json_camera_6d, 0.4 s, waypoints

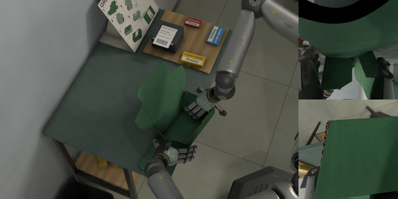R 191 25 1745, -38 26 89, -56 70 -44, 52, tips 0 -33 145, 23 36 147, 0 36 147, -23 32 146. L 100 183 1668, 35 -27 90, -91 -32 26, 126, tips 0 84 140, 23 -82 142, 0 -81 142, -23 -82 142. Base. Camera 2371, -5 -51 -86
{"right": {"position": [0.191, 0.025, 1.745], "rotation": [0.738, 0.664, 0.121, -0.558, 0.701, -0.445], "gripper": 0.052, "thumb": [0.000, -0.033, 0.145], "index": [0.023, 0.036, 0.147], "middle": [0.000, 0.036, 0.147], "ring": [-0.023, 0.032, 0.146]}, "left": {"position": [0.100, 0.183, 1.668], "rotation": [-0.220, 0.907, 0.360, -0.910, -0.324, 0.260], "gripper": 0.126, "thumb": [0.000, 0.084, 0.140], "index": [0.023, -0.082, 0.142], "middle": [0.000, -0.081, 0.142], "ring": [-0.023, -0.082, 0.142]}, "base": [0.000, 0.000, 0.000]}

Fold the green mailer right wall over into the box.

{"right": {"position": [0.192, 0.016, 1.734], "rotation": [0.645, 0.705, 0.295, -0.561, 0.698, -0.445], "gripper": 0.038, "thumb": [0.000, -0.032, 0.145], "index": [0.023, 0.037, 0.147], "middle": [0.000, 0.032, 0.147], "ring": [-0.023, 0.032, 0.147]}, "left": {"position": [0.100, 0.183, 1.668], "rotation": [-0.221, 0.907, 0.359, -0.910, -0.325, 0.260], "gripper": 0.126, "thumb": [0.000, 0.083, 0.141], "index": [0.023, -0.082, 0.142], "middle": [0.000, -0.082, 0.142], "ring": [-0.023, -0.082, 0.141]}, "base": [0.000, 0.000, 0.000]}
